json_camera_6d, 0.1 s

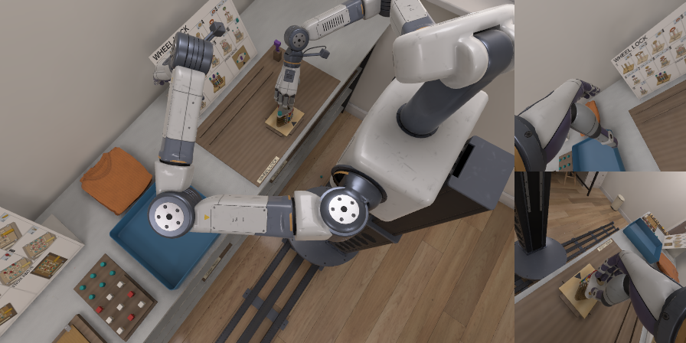R 128 -270 1064, 8 34 94, -28 91 -30, 22, tips 16 28 124, 21 65 125, 4 65 125, -13 66 122, -28 68 109. L -200 -235 767, 3 33 94, 81 54 -22, 96, tips 15 12 123, 21 -106 124, 4 -106 125, -13 -107 122, -28 -104 102. Base. Camera 1880, -3 -33 -94
{"right": {"position": [0.128, -0.270, 1.064], "rotation": [0.956, 0.237, -0.171, -0.280, 0.910, -0.304], "gripper": 0.022, "thumb": [0.016, 0.028, 0.124], "index": [0.021, 0.065, 0.125], "middle": [0.004, 0.065, 0.125], "ring": [-0.013, 0.066, 0.122], "little": [-0.028, 0.068, 0.109]}, "left": {"position": [-0.200, -0.235, 0.767], "rotation": [0.586, -0.770, 0.252, 0.809, 0.544, -0.221], "gripper": 0.096, "thumb": [0.015, 0.012, 0.123], "index": [0.021, -0.106, 0.124], "middle": [0.004, -0.106, 0.125], "ring": [-0.013, -0.107, 0.122], "little": [-0.028, -0.104, 0.102]}, "base": [0.000, 0.000, 0.000]}

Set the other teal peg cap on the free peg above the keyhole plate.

{"right": {"position": [0.132, -0.274, 1.059], "rotation": [0.957, 0.235, -0.172, -0.279, 0.909, -0.309], "gripper": 0.025, "thumb": [0.015, 0.025, 0.125], "index": [0.021, 0.067, 0.125], "middle": [0.004, 0.067, 0.126], "ring": [-0.013, 0.068, 0.122], "little": [-0.028, 0.070, 0.109]}, "left": {"position": [-0.201, -0.235, 0.768], "rotation": [0.586, -0.770, 0.252, 0.809, 0.544, -0.222], "gripper": 0.096, "thumb": [0.015, 0.012, 0.123], "index": [0.021, -0.106, 0.124], "middle": [0.004, -0.106, 0.125], "ring": [-0.013, -0.107, 0.122], "little": [-0.028, -0.104, 0.102]}, "base": [0.000, 0.000, 0.000]}
